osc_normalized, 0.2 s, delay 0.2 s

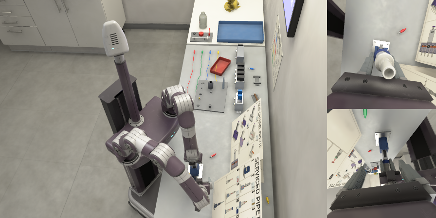R 418 -56 226, -48 58 -66, -77 -64 -1, 94. L 306 55 162, -17 29 -94, 87 49 -1, 42. Base. Camera 866 -647 1707, -47 44 -76, 76 64 -10

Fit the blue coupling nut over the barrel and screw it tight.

[0.000, 0.000, 0.000, 0.000, 0.000, 0.000, -1.00, -0.004, -0.005, -0.001, -0.004, 0.002, -0.206, 0.32, 0.000, 0.000, 0.000]
